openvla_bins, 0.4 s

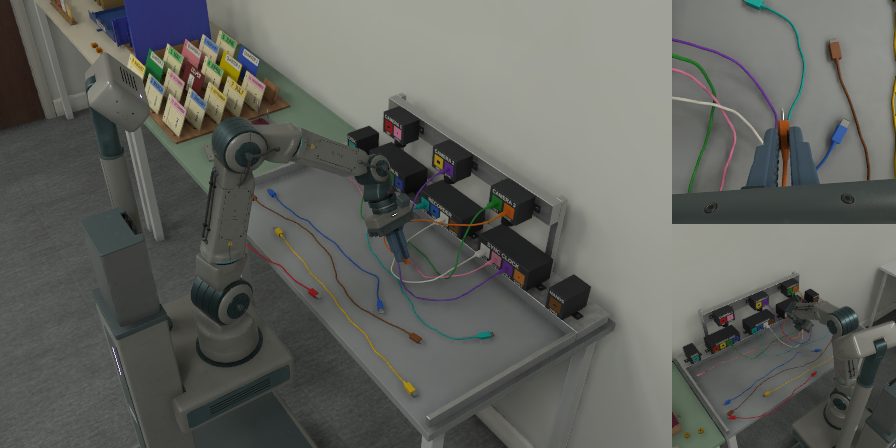R 160 76 1783, 34 92 22, -75 40 -52, 9. Base. Camera 1279, -2 -79 -62

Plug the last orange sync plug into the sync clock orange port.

160 129 105 126 84 95 0 128 128 128
